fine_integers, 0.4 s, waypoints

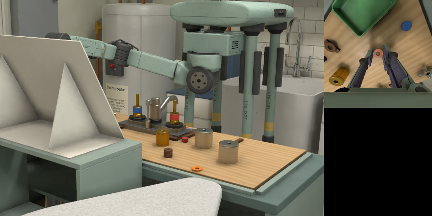R 691 -306 43, 0 0 -100, -65 -76 0, 26. Camera 1732 893 412, -79 -57 -22, -59 81 2
69082,-30620,4261,29444,-10827,-12,2554

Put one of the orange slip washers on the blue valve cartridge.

63592,-18062,12646,29447,-10814,-25,2240
